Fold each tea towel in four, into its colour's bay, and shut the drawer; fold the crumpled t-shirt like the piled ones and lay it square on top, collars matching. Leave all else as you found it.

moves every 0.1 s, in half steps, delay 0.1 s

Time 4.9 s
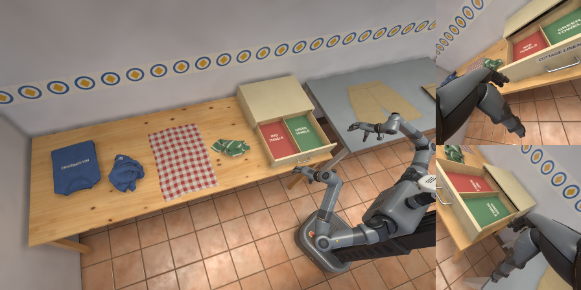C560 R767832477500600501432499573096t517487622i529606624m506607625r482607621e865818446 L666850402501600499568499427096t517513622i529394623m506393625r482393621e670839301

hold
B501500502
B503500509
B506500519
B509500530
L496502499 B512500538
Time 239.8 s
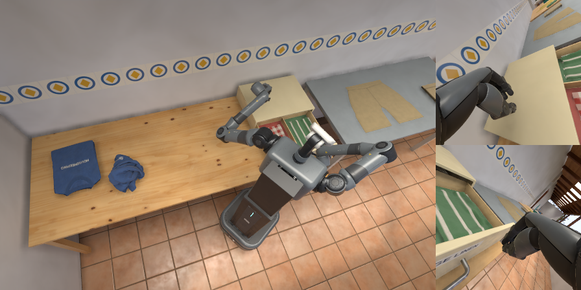C560 R714859450523594525565466568000t516540623i524551624m506550624r487552621e728748395 L606822540511598514440518422017t517470623i525436625m506436624r486436621e537828460

R497550503 L425500494499486502500
R497544503 L438500494500486500500
R499534504 L452500493500490500500
R499520502 L474500497
hold
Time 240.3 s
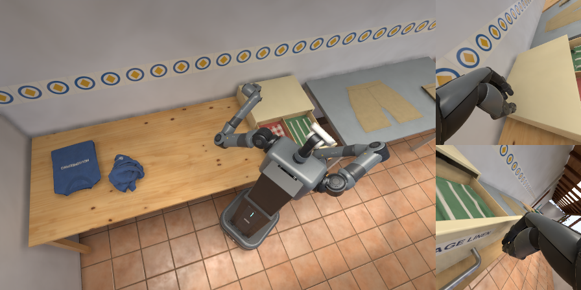C560 R714871451523594525565466568000t516540623i524551624m506550624r487552621e729759401 L589821538509598515449518416017t517470623i525436625m506436624r486436621e534831450

L500500500
hold
hold
R499500504
R495500509t501503499
R495500511
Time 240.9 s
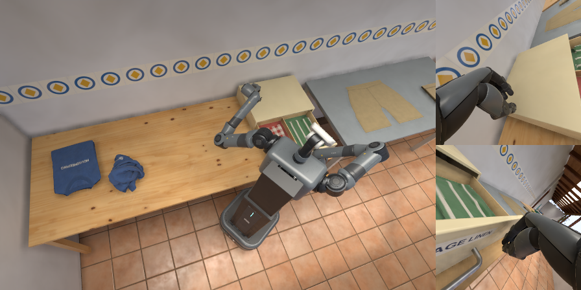C560 R714871452523594525565466568000t516540623i524551624m506550624r487552621e728760402 L589821538509598515449518416017t517470623i525436625m506436624r486436621e534831449

R497500512
R497500512
R495500509
R495500509
R497500512
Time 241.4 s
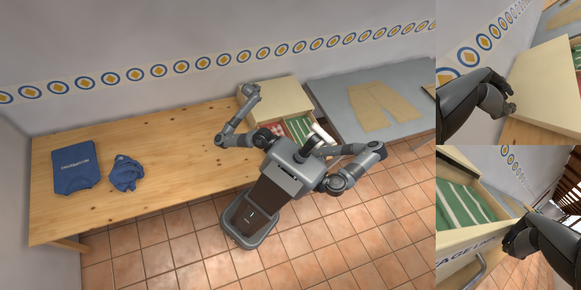C560 R713871455523594525565466568000t517540623i524552624m506550624r487552621e728760403 L589821538509598515449518416017t517470623i525436625m506436624r486436621e534831449

R497500512502498501500
R494500515t500502499
R493500517i500499500
R492498521 L499502504
R489498524
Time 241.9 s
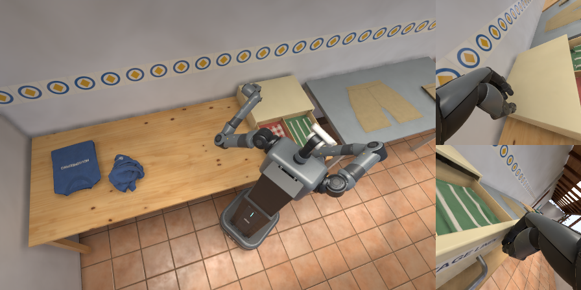C560 R713871456523594526565465568000t516539623i524550624m506550624r487552621e727761404 L590821538509598516449518416017t517470623i525436625m506436624r486436621e534830450

R487500526 L497502505
R488500524
R488500522
R489500518
R493500512 L499504504
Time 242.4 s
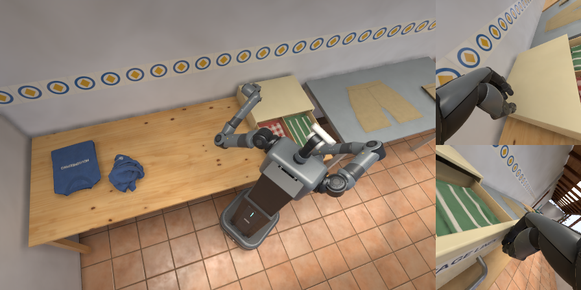C560 R712871459523594527565465567000t516539623i524550624m506550624r487552621e726762405 L589821538509598515449518416017t517470623i525436625m506436624r486436621e534830450

hold
hold
hold
R489500520
R485500531t501502499
R480500544
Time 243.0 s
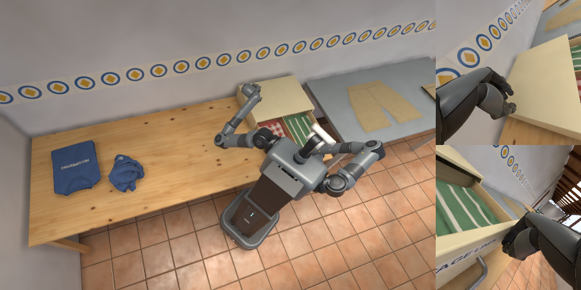C560 R711871461523594527565465568000t516539623i524550624m506550624r487552621e726762406 L589821538509598516449518416017t517470623i525436625m506436624r486436621e534830450

R477500554497498497500
R476500558
R475500555
R475500555496498499500
R475500555
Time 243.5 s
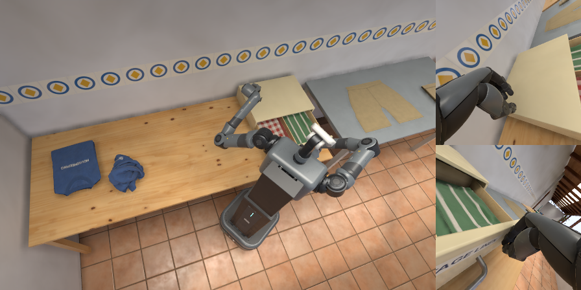C560 R707871472523594526565465567000t516539623i524550624m506550624r487552621e722764410 L589821538509598515449518416017t517470623i525436625m506436624r486436621e534830449

R475500555
R475502555
R475502555
R475502555
R475502555496496499500
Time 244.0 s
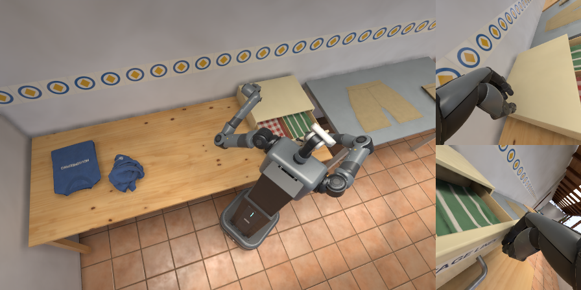C560 R703871484523594526565465568000t516539623i524550624m506550624r487552621e718767415 L589821538509598516449518416017t517470623i525436625m506436624r486436621e534830450

R475502555
R475502555
R475502555497498497500
R475502553
R475502553
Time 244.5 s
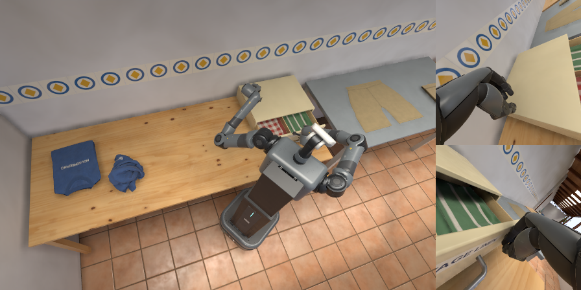C560 R699871497524594526564465568000t516539623i524550624m506550624r487552621e713771420 L589821538509598516449518416017t517470623i525436625m506436624r486436621e534830450

R475502555
R475502555
R473502555i500501500
R473502553
R473502553
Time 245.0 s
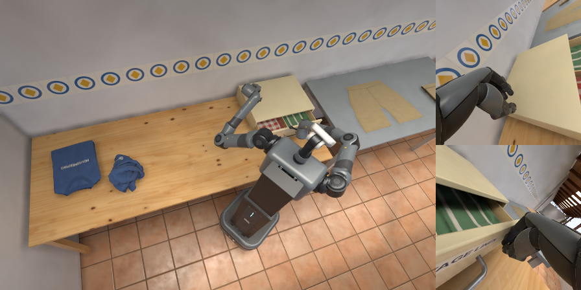C560 R695871509523594525564465568000t516539623i524550624m506550624r487552621e706776424 L589821538509598516449518416017t517470623i525436625m506436624r486436621e534830450

R475502553
R477502546496496499500
R481502534
R486502523 L499502504
hold
